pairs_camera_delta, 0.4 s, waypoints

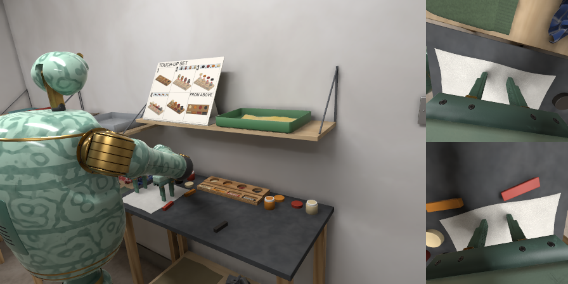R -210 253 1308, 8 96 28, -60 27 -75, 42. L -362 233 1416, 8 95 29, 60 -28 75, 42. Base. Camera 613, -9 -95 -28

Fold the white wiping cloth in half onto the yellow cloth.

R: position x=+0 y=+3 z=+3 rotation rx=-0.1 ry=+0.0 rz=+0.1 | L: position x=+0 y=+2 z=+2 rotation rx=-0.1 ry=+0.0 rz=+0.0 | base forward=+0 left=+0 turn_left=+0.0
